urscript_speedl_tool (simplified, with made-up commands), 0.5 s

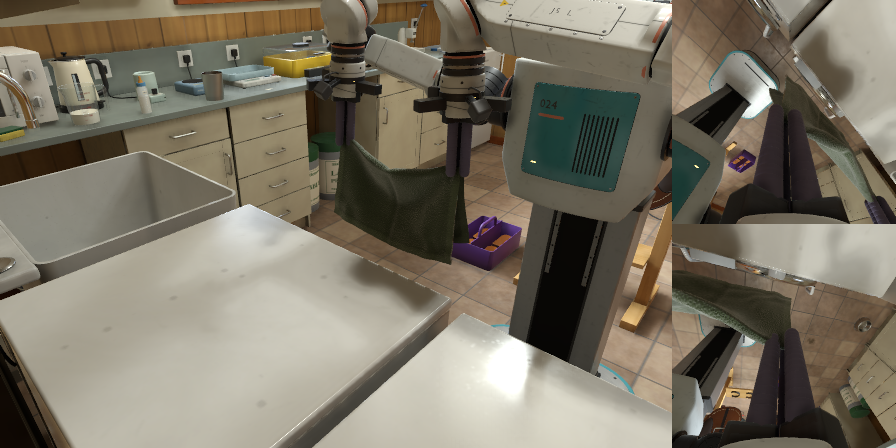R 14 279 916, -4 100 3, -96 -3 -28, 9. L 201 279 733, 4 100 -4, -96 3 -27, 9. Camera 488, -1 46 89, 100 2 0

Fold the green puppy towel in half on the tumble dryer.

right: speedl(in_tool([0.000, 0.000, 0.000, 0.00, 0.00, 0.00]), a=5)
right: rq_move(245)
left: speedl(in_tool([0.000, 0.000, 0.000, 0.00, 0.00, 0.00]), a=5)
left: rq_move(246)
